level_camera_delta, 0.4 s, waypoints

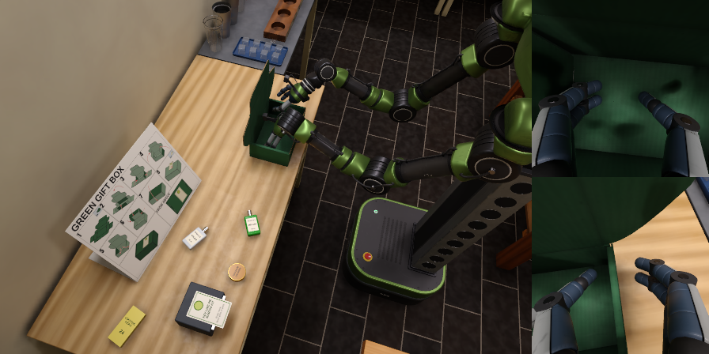R 88 1154 1073, -60 75 29, 37 -6 93, 53, tips 0 -42 145, 12 28 147, -12 27 146. L 53 1206 913, -37 93 5, 29 6 96, 50, tips 0 34 145, 12 -33 147, -12 -33 147. Base. Camera 2089, 2 85 52, 100 -3 0

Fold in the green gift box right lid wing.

R514457506485501498497t500508500i500504500m500505500 L500511500500500499501t500500500i500501500m500500500 B500500500
